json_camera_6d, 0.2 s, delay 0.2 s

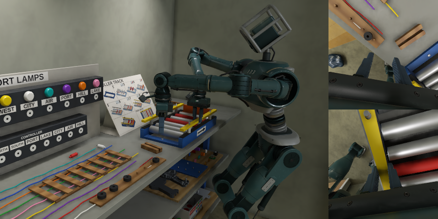R 174 53 1513, -4 96 27, -86 -17 48, 21. L -12 80 1228, -4 96 27, 2 -27 96, 44. Base. Camera 1365, 4 -96 -27
{"right": {"position": [0.174, 0.053, 1.513], "rotation": [-0.507, 0.216, -0.835, -0.861, -0.168, 0.479], "gripper": 0.021}, "left": {"position": [-0.012, 0.080, 1.228], "rotation": [-0.999, -0.038, 0.006, 0.017, -0.272, 0.962], "gripper": 0.044}, "base": [0.000, 0.000, 0.000]}

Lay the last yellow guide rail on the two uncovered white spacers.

{"right": {"position": [0.175, 0.040, 1.511], "rotation": [-0.506, 0.219, -0.834, -0.862, -0.168, 0.479], "gripper": 0.032}, "left": {"position": [-0.031, 0.156, 1.194], "rotation": [-0.999, -0.039, 0.007, 0.017, -0.269, 0.963], "gripper": 0.044}, "base": [0.000, 0.000, 0.000]}
